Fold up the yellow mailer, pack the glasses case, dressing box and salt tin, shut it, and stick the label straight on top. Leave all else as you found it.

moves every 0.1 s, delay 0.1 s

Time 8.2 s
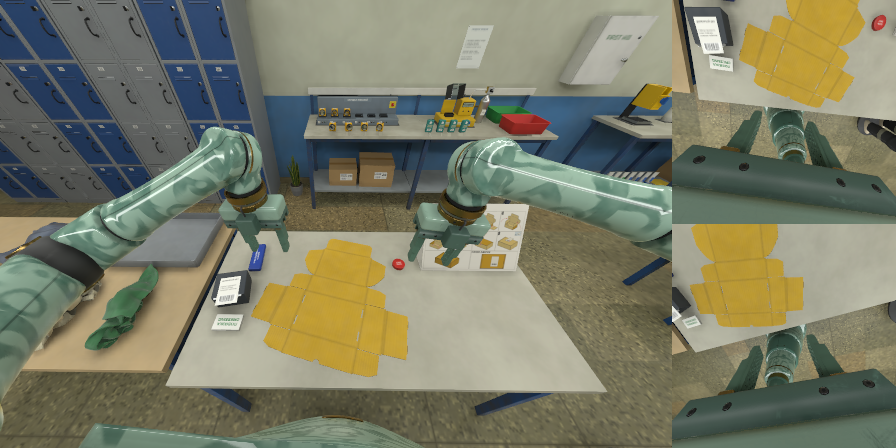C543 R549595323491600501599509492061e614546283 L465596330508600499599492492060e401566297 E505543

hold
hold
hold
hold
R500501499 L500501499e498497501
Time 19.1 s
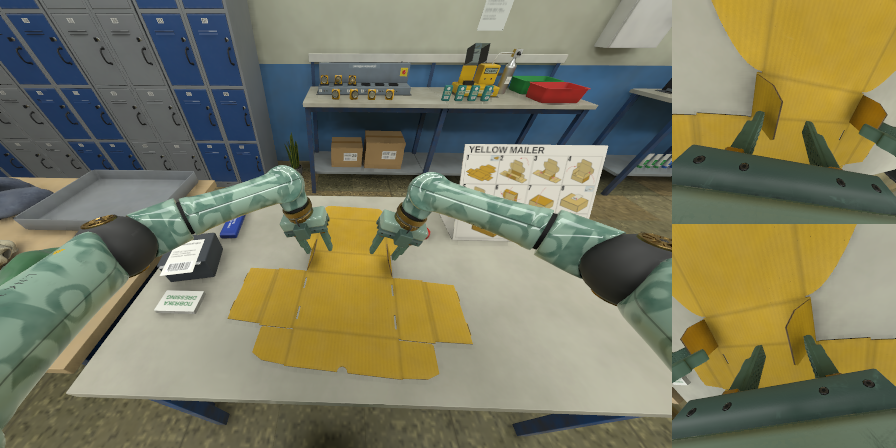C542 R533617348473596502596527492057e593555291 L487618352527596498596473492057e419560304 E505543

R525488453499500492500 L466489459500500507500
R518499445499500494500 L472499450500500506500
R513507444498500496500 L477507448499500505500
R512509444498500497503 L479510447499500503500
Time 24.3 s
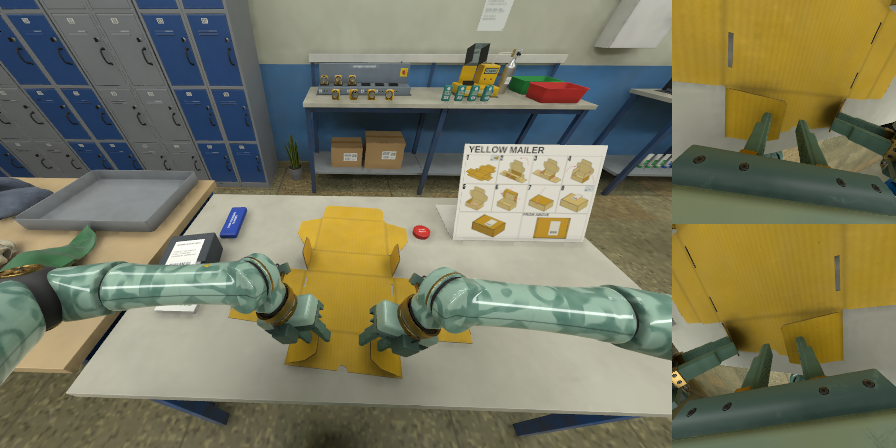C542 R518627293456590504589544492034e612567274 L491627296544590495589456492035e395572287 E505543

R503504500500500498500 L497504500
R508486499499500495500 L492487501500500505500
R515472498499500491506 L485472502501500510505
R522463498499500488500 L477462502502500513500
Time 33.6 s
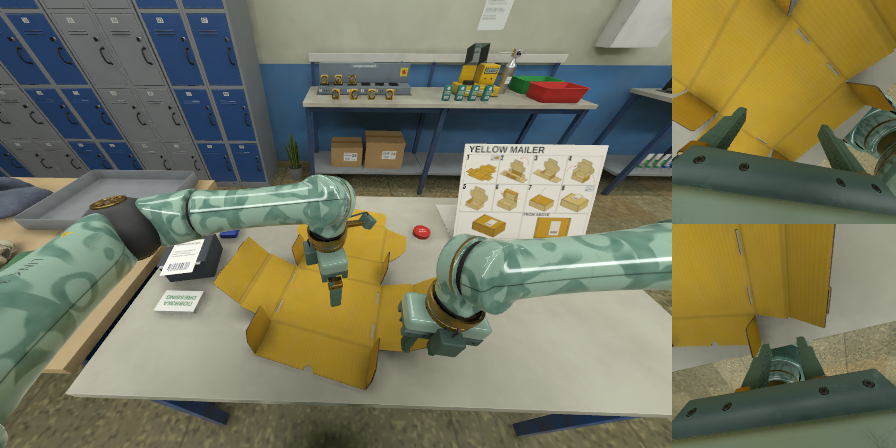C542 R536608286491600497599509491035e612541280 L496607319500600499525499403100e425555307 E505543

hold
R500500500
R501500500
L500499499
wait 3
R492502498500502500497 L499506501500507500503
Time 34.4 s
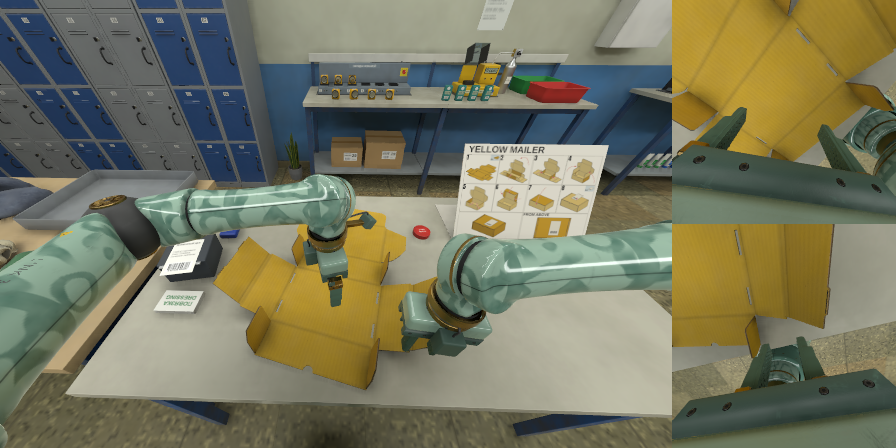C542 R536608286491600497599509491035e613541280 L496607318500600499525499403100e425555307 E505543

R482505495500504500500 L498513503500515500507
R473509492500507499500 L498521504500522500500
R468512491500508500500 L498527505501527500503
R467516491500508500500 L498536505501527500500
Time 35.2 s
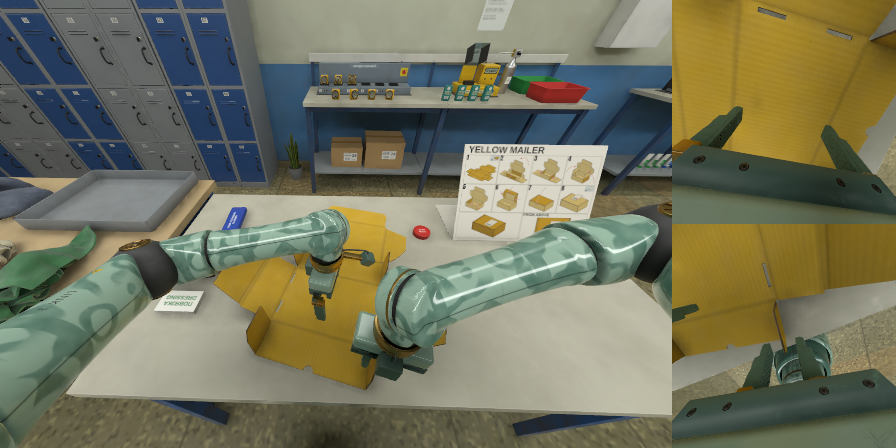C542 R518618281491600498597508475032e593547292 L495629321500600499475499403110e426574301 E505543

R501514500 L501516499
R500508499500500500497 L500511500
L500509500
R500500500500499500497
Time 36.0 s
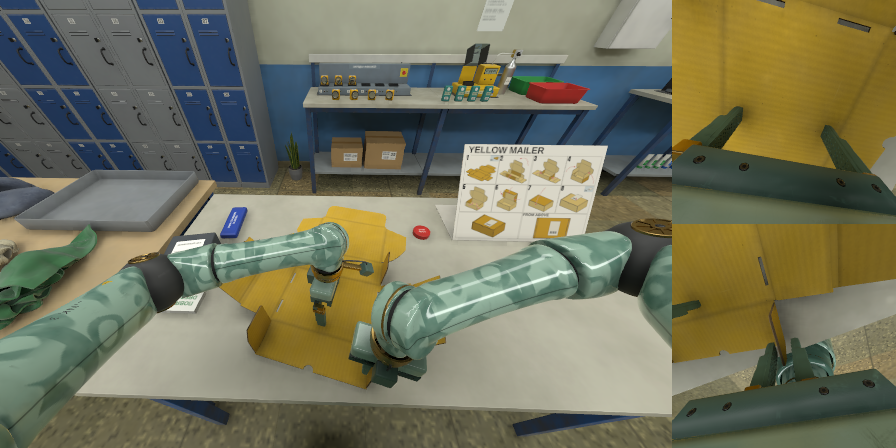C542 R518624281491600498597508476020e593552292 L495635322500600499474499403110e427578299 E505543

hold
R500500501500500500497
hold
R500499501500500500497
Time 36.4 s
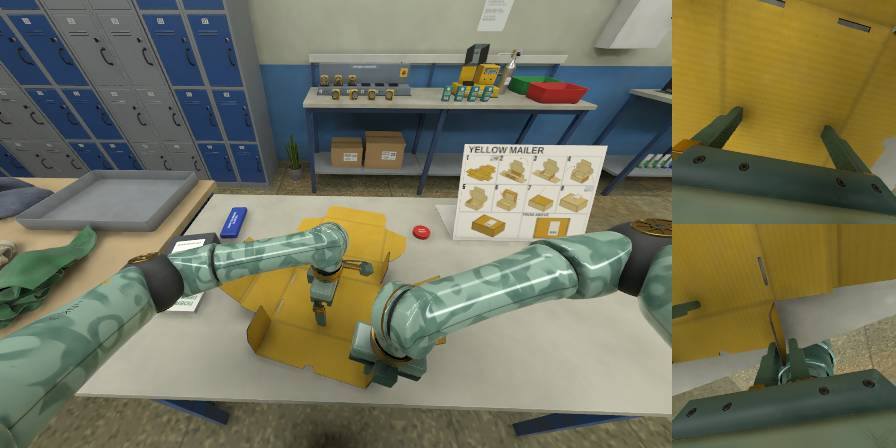C542 R518624281491600498597508476014e593552292 L495635322500600499475499403110e427578299 E505543

hold
R500500501500500500497
hold
R501500501500500500497
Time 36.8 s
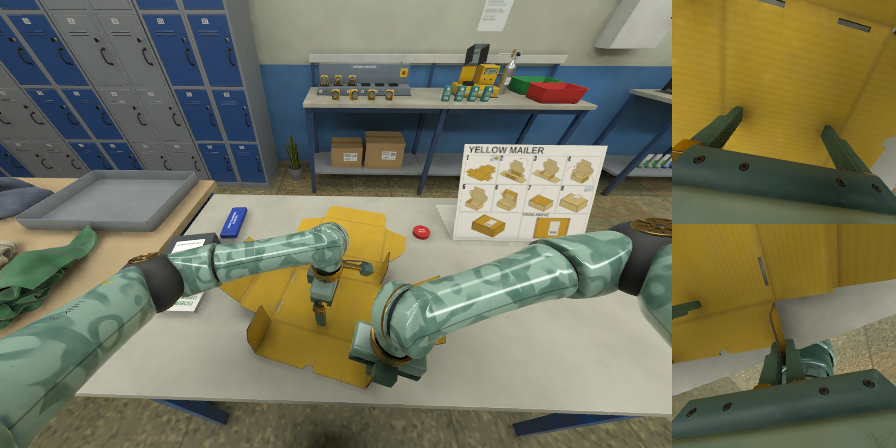C542 R518624281491600499597508476007e593552292 L495635322500600499475499403110e427578299 E505543

hold
hold
R502499501
R503495506498500500500 L499509500
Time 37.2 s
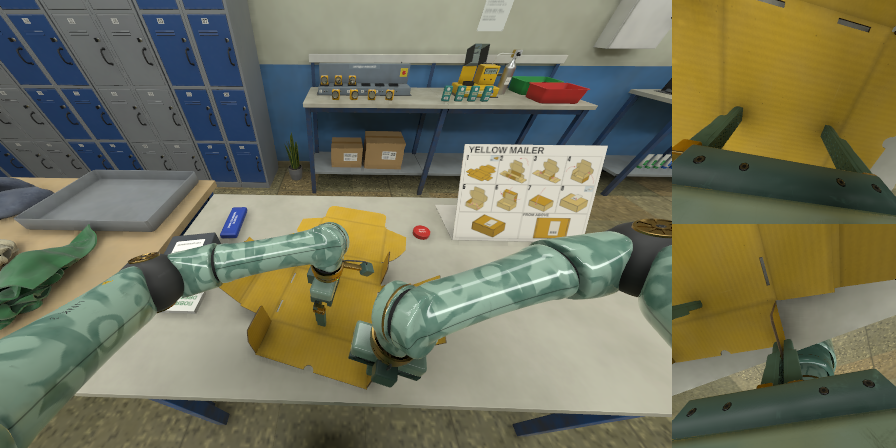C542 R518624281490600499597509476002e593552292 L496635322500600499475499403110e427578299 E505543

R504490513495501500500
R506487523494501500500
R508486531493500500506
R510491538493500499500
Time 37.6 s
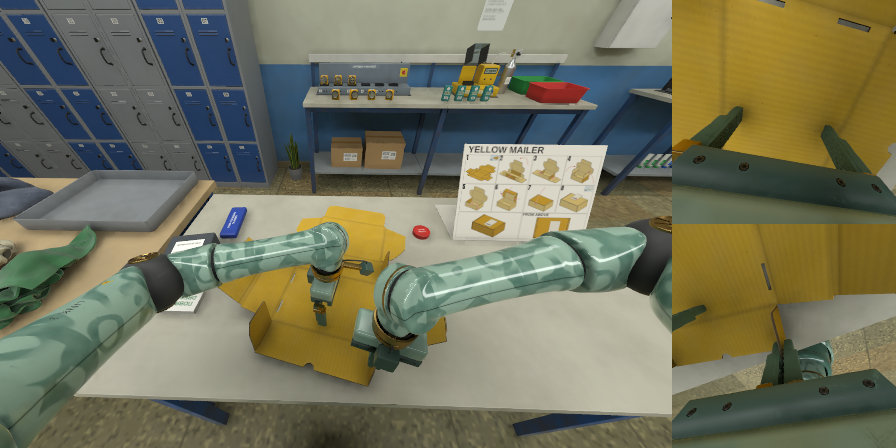C542 R519621285490599491597508475003e595550291 L496635322500600499476499403109e427578299 E505543

R510498542492501499500
R510509542491501498500
R510518539492500497500
R509524530494500497500
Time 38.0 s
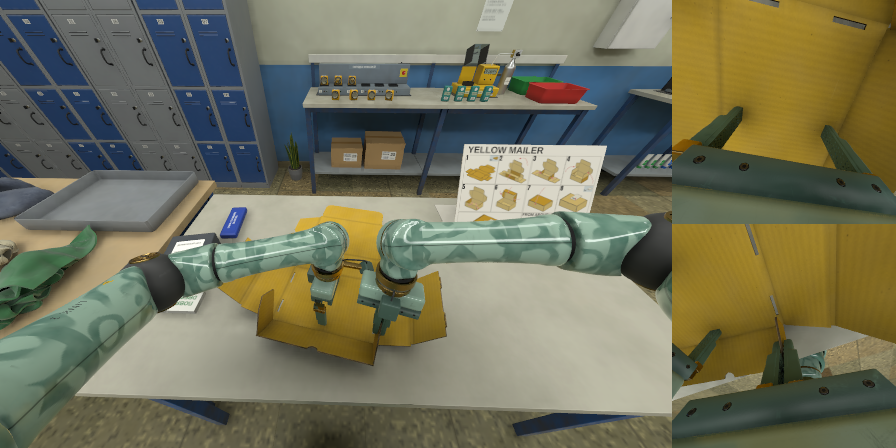C542 R522620300490597476597504475003e595549292 L496635323500600499475499403110e427578299 E505543

R507526519496500497500
R505523510
R503520503500500497511
R502514498
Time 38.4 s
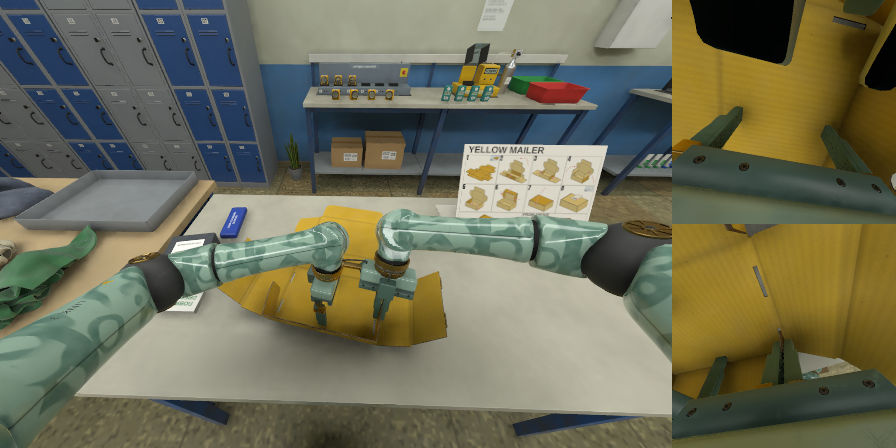C542 R525627309491595469597501476003e590554293 L496635322500600499475499403110e427578299 E505543

hold
hold
hold
R501507496500499498500
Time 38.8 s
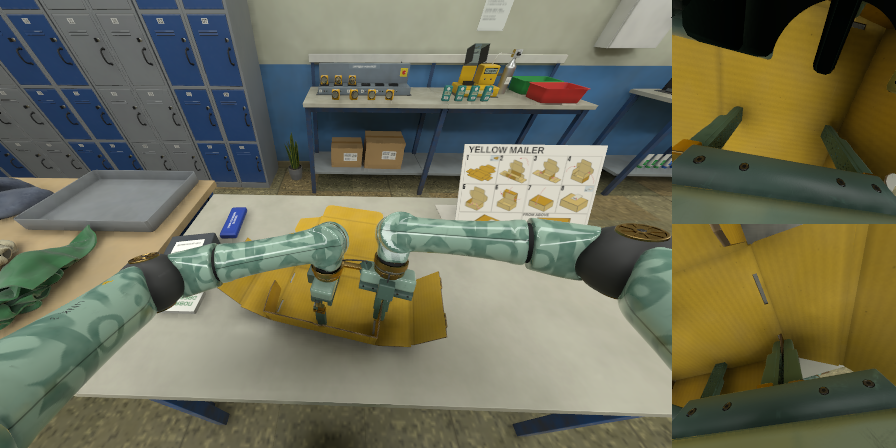C542 R525629310492595469597500475002e590555293 L496635322500600499475499403110e427578299 E505543

R500505499501499499506
R502497510502500500500
R504493521504500500510
R507491532506501500500
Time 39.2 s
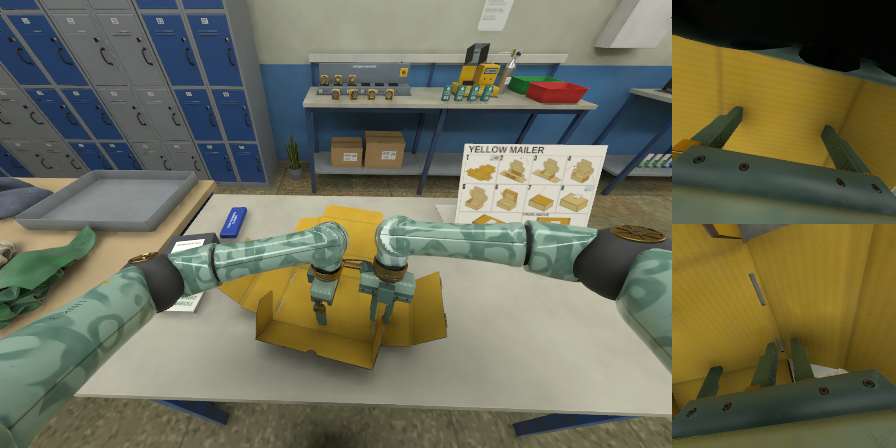C542 R525630310493595470597499476020e589555293 L496635322500600499475499403110e427578299 E505543

R509490540508501501500
R510491543508500501500
R511492544509500501497
R511495545509501501500
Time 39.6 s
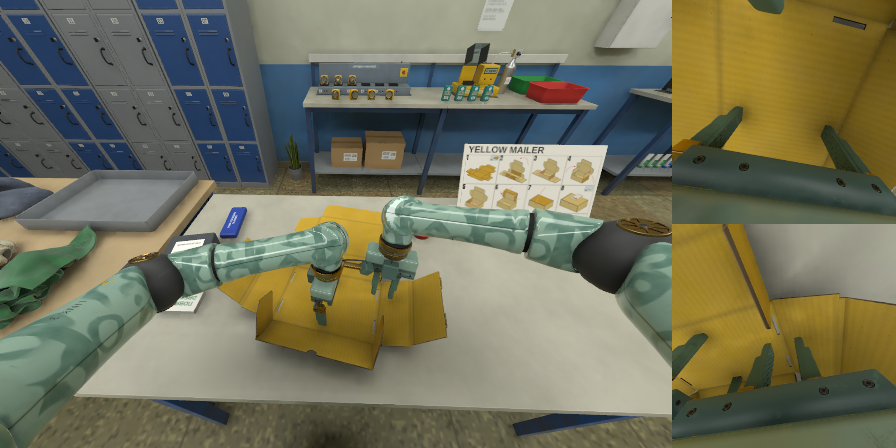C542 R529626325492597479597503475030e588553293 L496635322500600499475499403110e427578299 E505543

R510496544509501501497
R508498536507500501500
R506498528506500501497
R504500516
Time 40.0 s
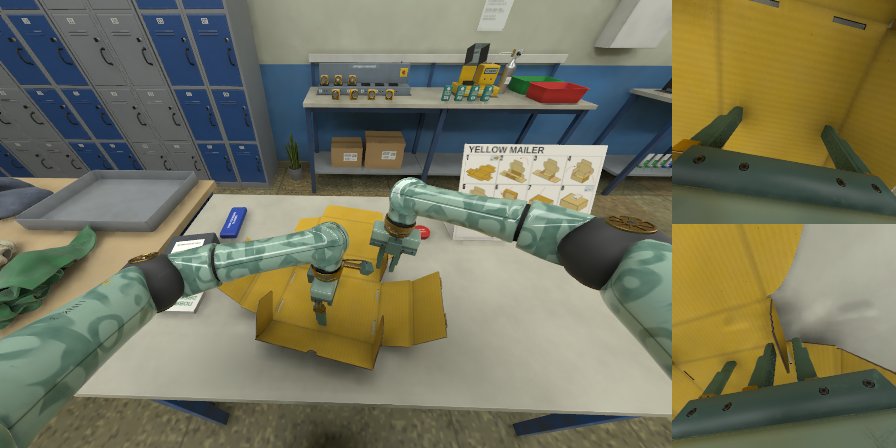C542 R533624343490599490597507475024e585553295 L496635322500600499475499403110e427578299 E505543

R501500506502501500497
hold
R500500500500500500497
hold
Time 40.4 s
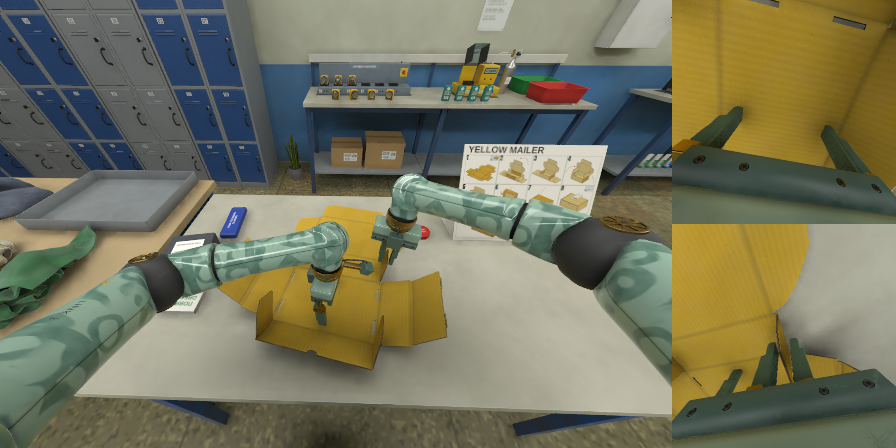C542 R534624347489599494596509475018e584554295 L496635322500600499475499403110e427578299 E505543

R500500500500500500497
hold
R500500500500500500497
hold
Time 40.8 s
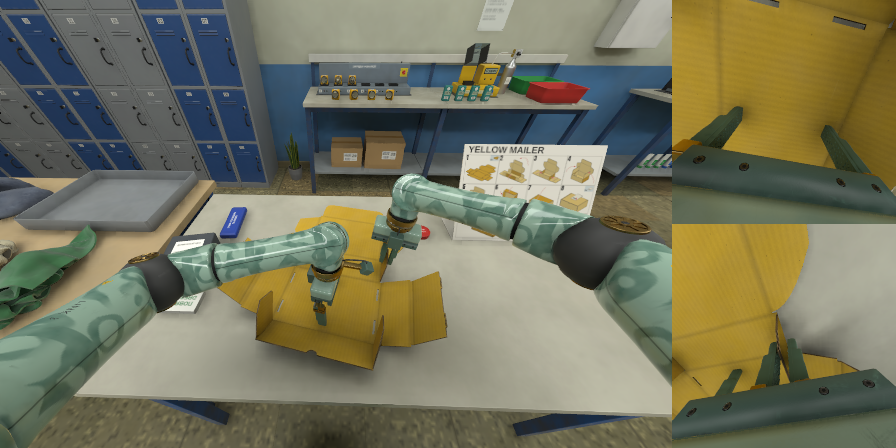C542 R534624347489599494596509475012e584554295 L496635322500600499475499403110e427578299 E505543

R500501500500500500497
hold
R500500499
R499496494501500499500
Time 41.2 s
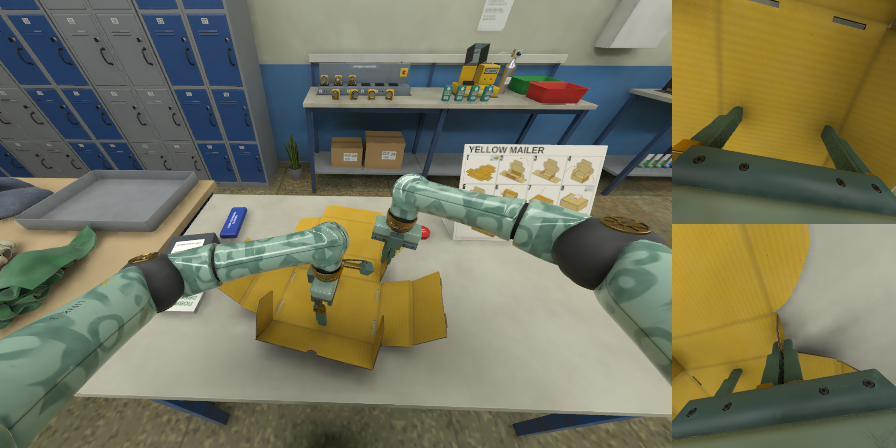C542 R534624347489599494596509475003e584554295 L496635322500600499475499403110e427578299 E505543

R497491488502501498500
R494487478504501498500
R492487471505501497500
R489491464505501497500
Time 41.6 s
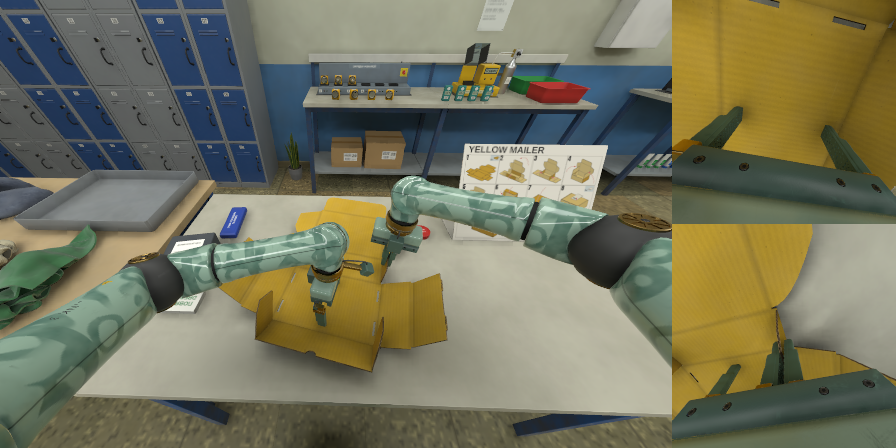C542 R533622342492600498597508476003e588551294 L496635322500600499474499404110e427578299 E505543

R488498460504501496500
R488507460504500495500
R489516463503500495500
R492522470502500495500
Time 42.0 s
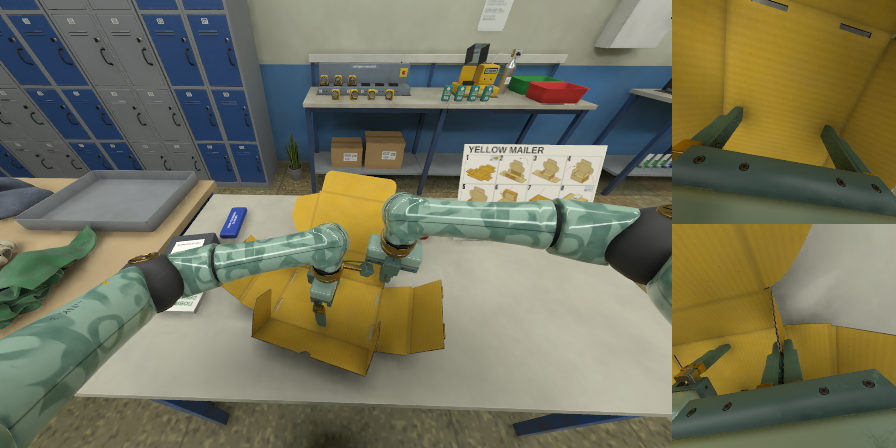C542 R529620328499600508597503476003e593547292 L496635322500600499473499404109e427578299 E505543

R496525479501500496500 L498509500
R499523489
R501519495498500498500
R502513499
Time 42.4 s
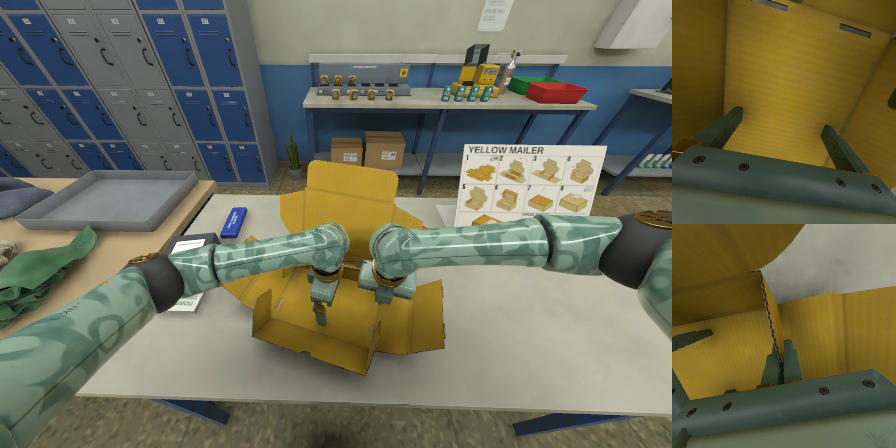C542 R527627320502599513597501475003e592550293 L496635322500600499473499404109e427578299 E505543

R503509501
hold
hold
hold
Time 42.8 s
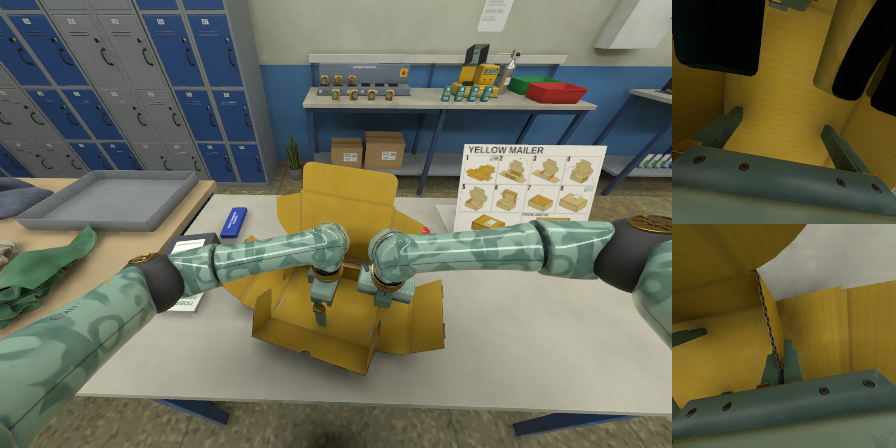C542 R527629319503599513597501475003e591551293 L496635322500600499473499404109e427578299 E505543

R502506501499500499500
R501506500500500500500
R500510498
R499514497
R500517496
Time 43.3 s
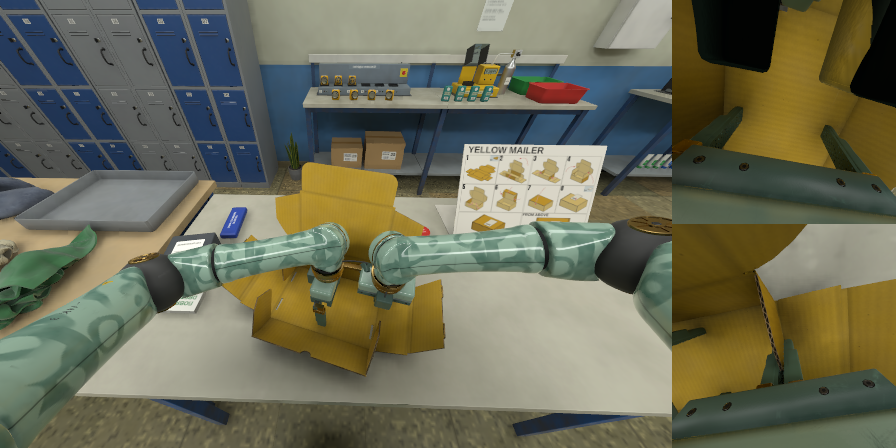C542 R526630318502599514597501476003e591552293 L496635322500600499473499404109e427578299 E505543

R500518497 L498507500
R501514498 L498496500500499500500
L497482499500500500500
L493462498501501500500
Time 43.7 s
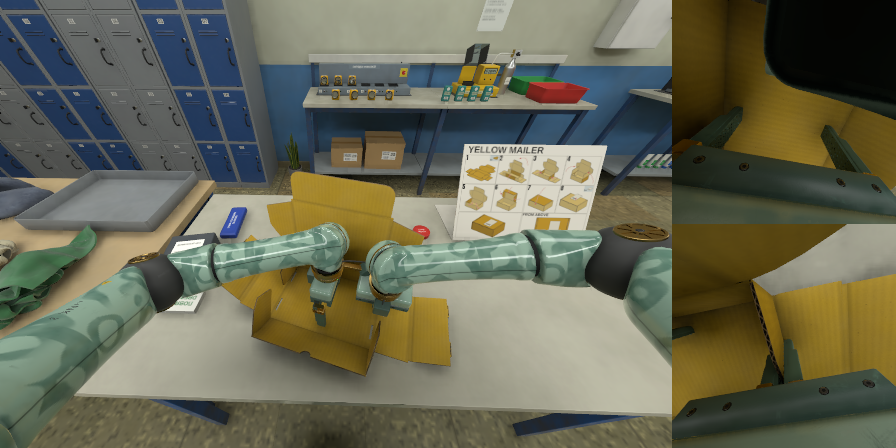C542 R526634317503599514597500476003e590555292 L495635321500600499473499404110e427577299 E505543

L486451495501502500490
L473455492500502500500
L461462489499501500495
L453471487
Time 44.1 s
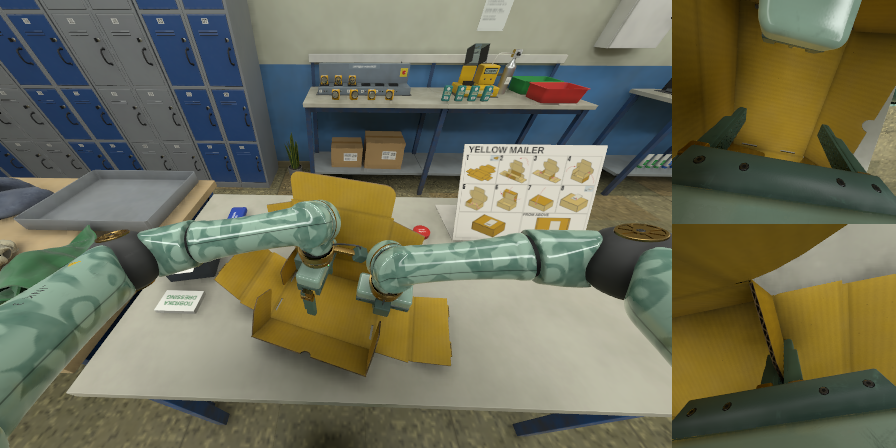C542 R526634317503599514597500476003e590555292 L489617319500600501471501404100e418566302 E505543

L449478487499500501500e452484483
L447491488e453493475
L448503490499500501497e455500470
L465517494
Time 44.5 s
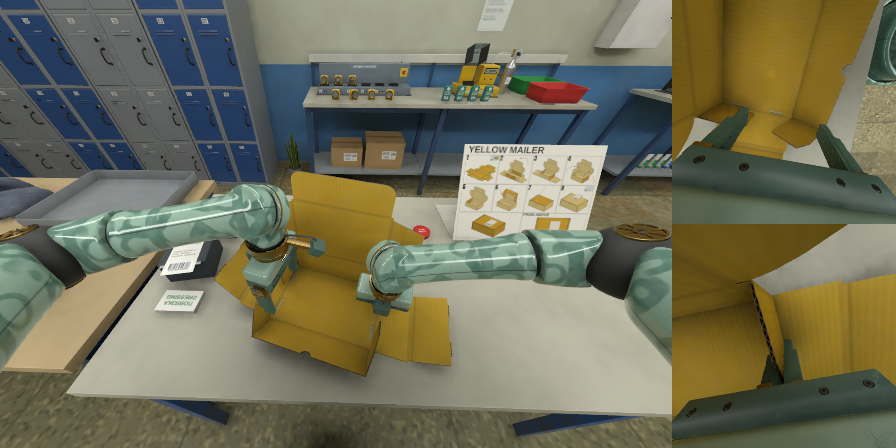C542 R526634317503599514597500476003e591555292 L468608314500600500471500404095e399560295 E505543

L485524499500500501493
L500515511
L506502522500500500490
L508497525
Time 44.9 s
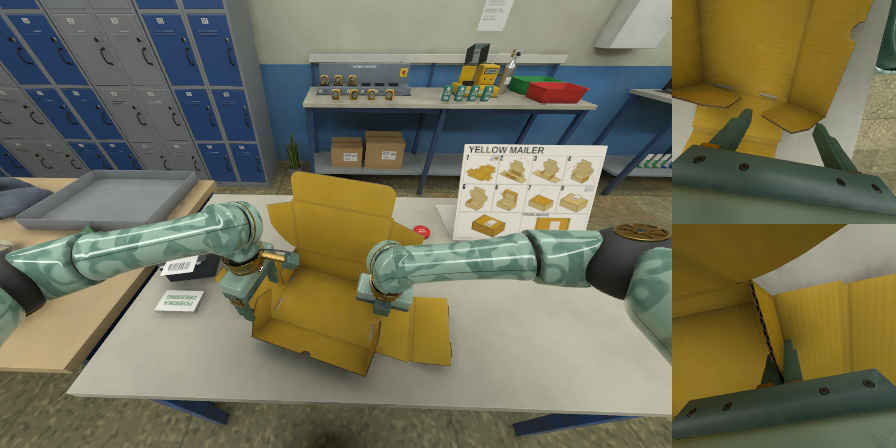C542 R526634317503599513597500476003e591555292 L460615314500600500471500404085e392564289 E505543

L508501525500500500496
L507505524
L507509523
L506512520
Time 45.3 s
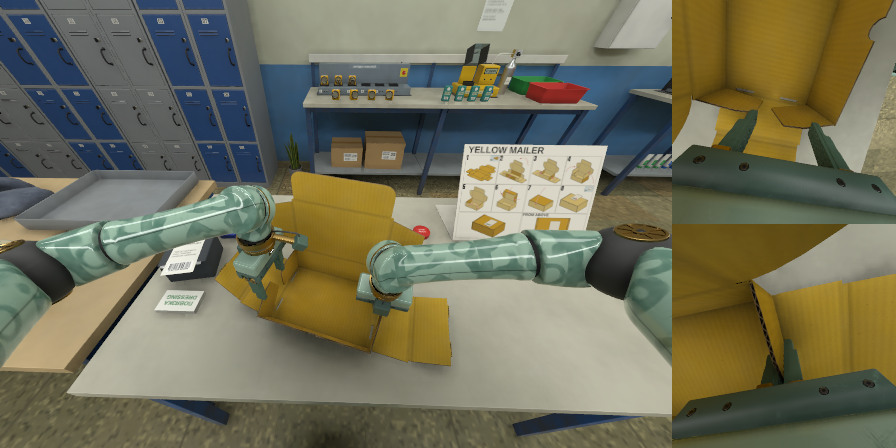C542 R526634317503599513597500476003e590555292 L463615324500600499471499404071e398563293 E505543

L505514517
L503514510
L501514504
L500514502
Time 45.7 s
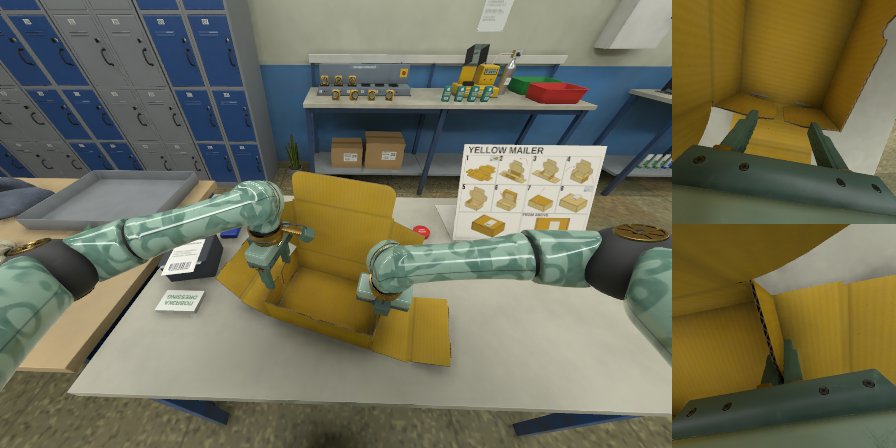C542 R526635318503599513597500476003e590555293 L465617331500600499470499404069e402565296 E505543

L500514502
hold
hold
R500501502500500500500
hold
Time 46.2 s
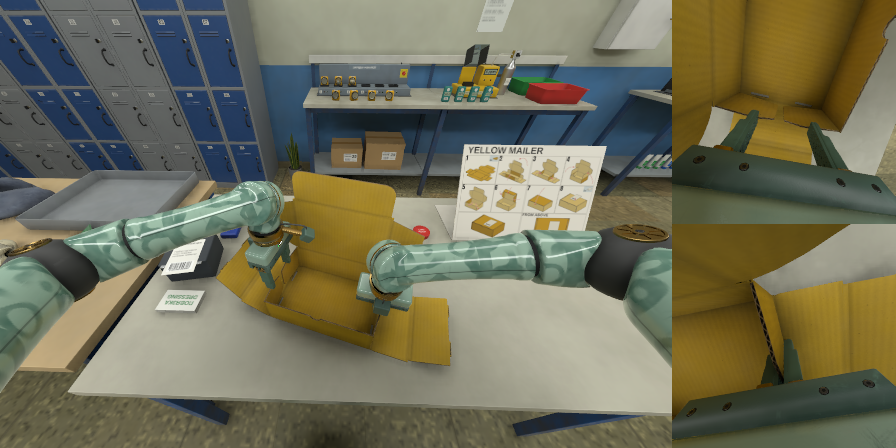C542 R526635318503599513597500476003e590555293 L465617331500600500470500404069e402565296 E505543

hold
hold
R500501502500500500500
hold
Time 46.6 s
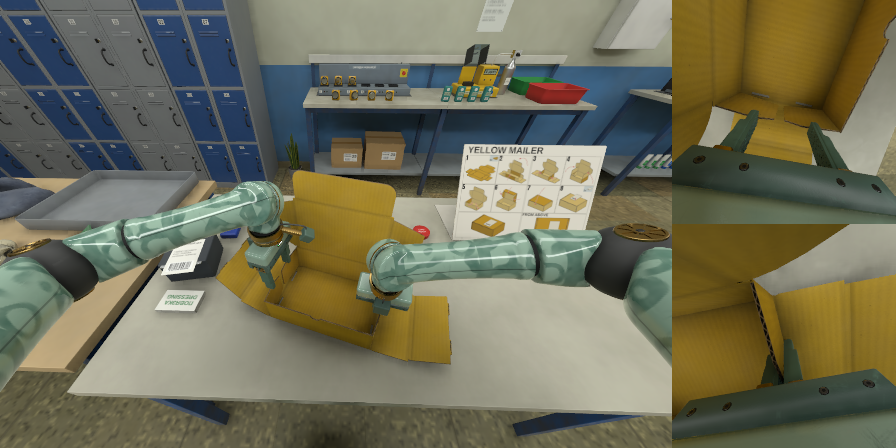C542 R526634318503599513597500476002e590555293 L465617331500600500470500404069e402565296 E505543

hold
hold
R500501502500500500511
hold
hold
